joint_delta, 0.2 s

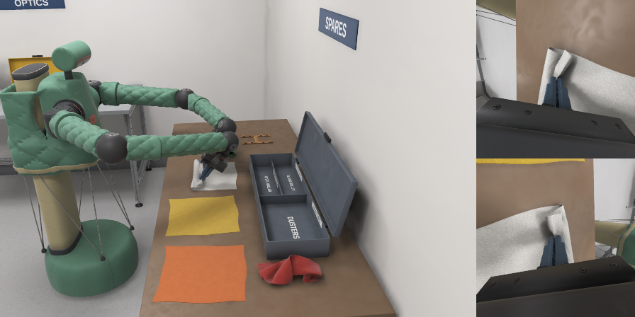R joints 99 55 -107 89 114 -110 -56, 730 -430 835, -59 -1 -81, -81 -2 59, 2. L joints 87 -2 -89 65 120 -101 -18, 726 -264 837, -58 -1 -81, 81 2 -58, 2. Torso joints 505. Base. Camera 849 -2092 1686, 2 91 -42, 100 -3 -2

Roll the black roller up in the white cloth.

R505499492500501505498503 L497500501497501500497498 T502 B500500500
